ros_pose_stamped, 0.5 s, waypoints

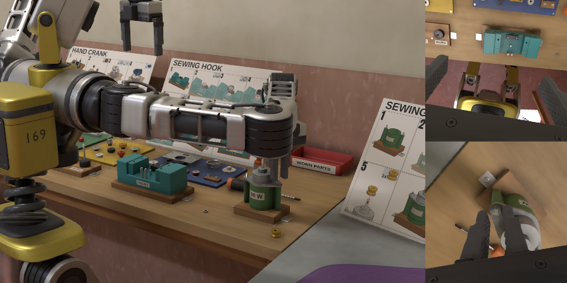R 387 -361 112, 0 0 -100, -92 39 0, 17. L 347 52 367, 0 0 -100, 0 -100 0, 110. Base. Camera -675 -1096 608, 71 63 -31, 66 -75 0
right_pose: {position: {x: 0.3869, y: -0.3612, z: 0.1119}, orientation: {x: -0.552, y: 0.834, z: 0.000, w: 0.002}}
right_gripper: {position: 0.0171}
left_pose: {position: {x: 0.3465, y: 0.0519, z: 0.3670}, orientation: {x: 1.000, y: 0.001, z: 0.000, w: 0.000}}
left_gripper: {position: 0.1100}
base: {forward: 0.0000, left: 0.0000, turn_left: 0.000}

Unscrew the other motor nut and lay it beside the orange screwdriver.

right_pose: {position: {x: 0.3869, y: -0.3611, z: 0.0994}, orientation: {x: -0.555, y: 0.832, z: 0.000, w: 0.002}}
base: {forward: -0.0001, left: 0.0000, turn_left: 0.000}
